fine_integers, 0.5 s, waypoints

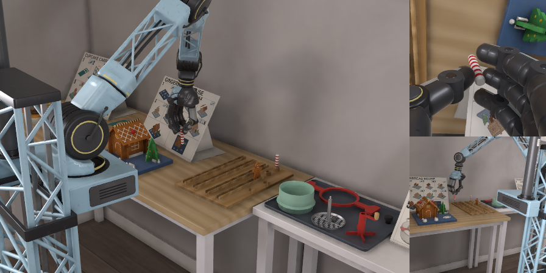R 658 343 178, -3 11 -99, -23 97 11, 7, tips 0 -15 175, 30 7 177, 0 15 179, -30 7 177. Camera -539 -1314 908, 58 73 -35, 79 -62 1
65797,34267,17751,3652,-30992,-1771,729,0,-1523,17542,3034,698,17688,0,1536,17929,-3034,670,17687

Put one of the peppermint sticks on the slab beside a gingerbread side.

53587,49793,21648,4561,-30757,-2137,0,0,-935,17316,3034,754,17689,0,720,17685,-3034,725,17689
